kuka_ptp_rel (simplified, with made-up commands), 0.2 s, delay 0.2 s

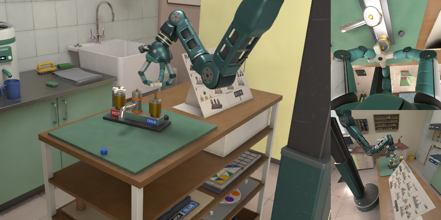R joints 12 25 105 41 -111 127, 503 -20 177, 0 0 -100, -45 -89 0, 41, tips 0 -31 138, 24 14 136, -24 14 136. Torso joints 811. Base. Camera -417 900 568, 65 -68 -35, -71 -70 4

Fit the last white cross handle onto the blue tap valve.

PTP_REL {A1 0.32, A2 -0.64, A3 -1.03, A4 0.04, A5 0.69, A6 -1.84}
GRIP(26.3)
SET_thumb({thumb_x 0.0, thumb_y 4.5, thumb_z -4.4})
SET_index({index_x -4.5, index_y -2.5, index_z -5.3})
SET_middle({middle_x 4.5, middle_y -2.5, middle_z -5.5})
